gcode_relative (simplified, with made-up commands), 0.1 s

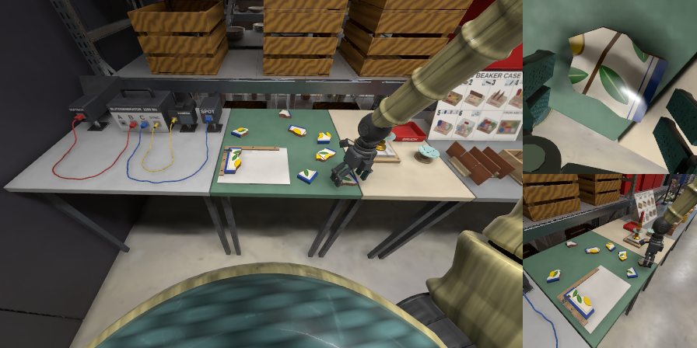R 549 -409 28, 0 0 -100, 15 -99 0, 101. Camera 130 -12 576, 66 -9 -74, -14 -99 0

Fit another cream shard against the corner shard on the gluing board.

G91 G1 X-0.6 Y0.8 Z-0.4 A0.0 B0.0 C0.0 S64.8
